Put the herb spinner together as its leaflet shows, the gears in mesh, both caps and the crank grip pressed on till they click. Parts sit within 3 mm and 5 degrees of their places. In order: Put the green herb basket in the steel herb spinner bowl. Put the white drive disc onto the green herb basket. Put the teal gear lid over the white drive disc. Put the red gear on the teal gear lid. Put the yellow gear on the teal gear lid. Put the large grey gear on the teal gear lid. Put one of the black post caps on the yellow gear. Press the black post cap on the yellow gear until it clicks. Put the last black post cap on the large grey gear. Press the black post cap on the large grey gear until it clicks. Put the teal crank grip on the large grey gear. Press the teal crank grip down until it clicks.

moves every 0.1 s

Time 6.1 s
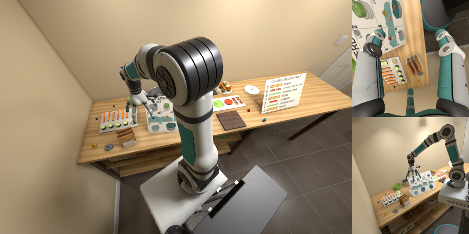C552 R453642374500600500420500441158t500410647i585472647m553573647r447573647l415472647e510533303

R502499500
R501497500t500504500i496501500m498497500r502497500l504501500
R501494499t500507500i493502500m496494500r504494500l507502500
R502488499t500510500i491503500m494492500r506492500l509503500
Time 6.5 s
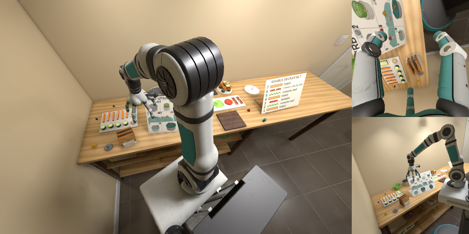C552 R453640374500600500420500441152t500416647i580474647m549568647r451568647l420474647e510533303

R502482500t500510500i491503500m494492500r506492500l509503500
R502477500t500508500i490503500m494492500r506492500l510503500
R502474499t500506500i490503500m494492500r506492500l510503500
R501472499t500505500i490504500m494491500r506491500l510504500
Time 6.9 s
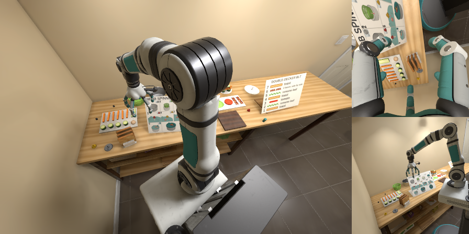C552 R453630374500600500420500441128t500427647i568478647m542558647r458558647l432478647e513532300

R501471499t500506500i490504500m494491500r506491500l510504500
R501473500t500507500i490504500m494491500r506491500l510504500
R502477500t500508500i490503500m493491500r507491500l511503500
R502482500t500508500i489503500m493491500r507491500l511503500
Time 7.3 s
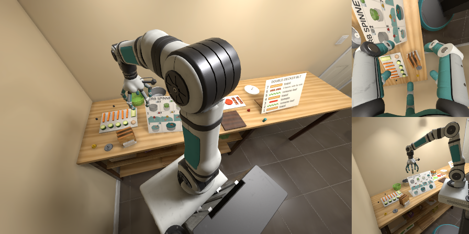C552 R453619374500600500420500441104t500435647i556482647m534547647r466547647l445482647e515531297

R502488500t500508500i489503500m493491500r507491500l511503500
R501493500t500508500i489504500m493491500r507491500l511504500
Rt500508500i489504500m493491500r507491500l511504500
Rt500509500i489504500m493490500r507491500l511504500
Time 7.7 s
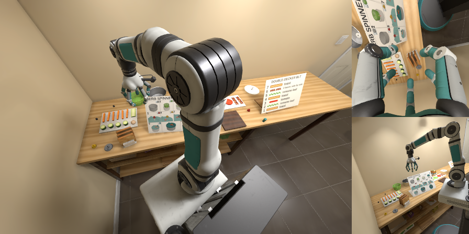C552 R453617374500600500420500441080t500446647i542486647m526536647r474536647l458486647e515531297

Rt500510500i489503500m493490500r507490500l511504500
Rt500511500i489503500m493490500r507490500l511503500
Rt500511499i489503499r507490499l511503499
Rt500511499i494502499m496495499r504495499l506502499
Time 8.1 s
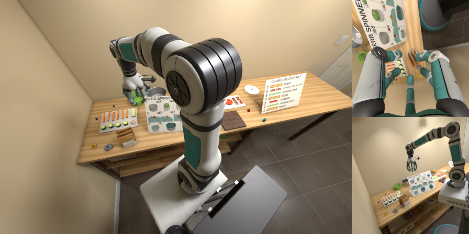C552 R453617374500600500420500441053t500459647i530490647m519526647r482525647l471490647e515531297

Rt500511500i495502500m497496500r502496500l504502500
Rt500511500m498497500l502501500
R503499499t500503499i493502498m496494498r504494498l507502498
Rt500512494i481506490m488483490r512484490l519506490
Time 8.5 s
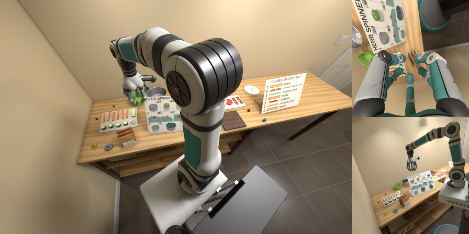C552 R453617374500600500420500441037t500470646i524492646m515520646r485520646l476492645e515531296

Rt500502500i501500500m500501500r500501500l499500500
R502499500t500504500i496501499m498497499r502497499l504501499
Rt500509497i490503495m494492495r506492495l510503495
Rt500498502i506498503m504505503r496506503l494498503 B501501499
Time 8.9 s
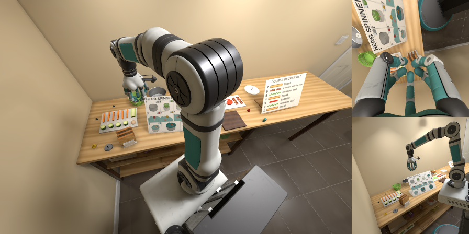C552 R454617374500600500420500441017t500479643i513496641m508512641r492511641l487496641e515531296

B505507491
Rt500493503m508510505 B514516476
B523526461
B531534450
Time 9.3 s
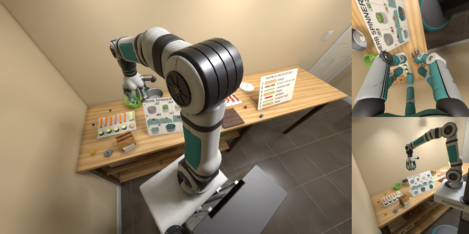C552 R453616374500600500420500440039t500472646i525492647m516522647r484522647l475492647e516531296

B536540441
Ri501500500 B539543436
B540543435
B538541438
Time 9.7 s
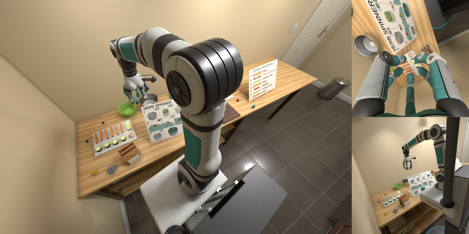C552 R454617374500600500420500441039t500472646i526492647m516522647r484522647l474492647e518531296

B533536445
B526529456
B517520469
B508509485
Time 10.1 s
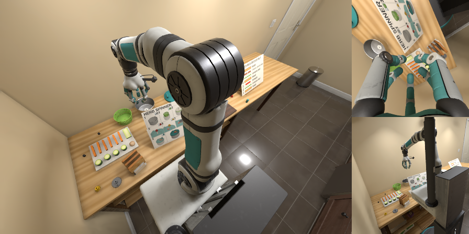C552 R455617374501600500420500441039t500472646i526492647m516522647r484522647l474492647e518531296

hold
hold
hold
hold
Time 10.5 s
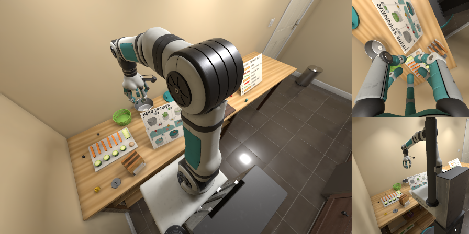C552 R453617374500600500420500441039t500472646i526492647m516522647r484522647l474492647e515531296

hold
hold
hold
hold
R502502500e500503500
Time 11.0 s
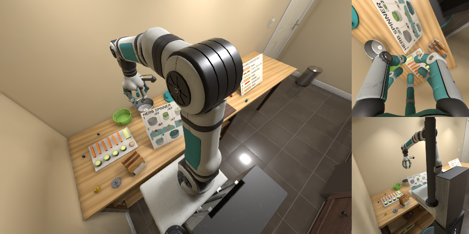C552 R453617374500600500420500441039t500472646i526492647m516522647r484522647l474492647e515531296

R501509500e500510500
R501517499e500517500
R502523499e500520500
R502524500e499521501
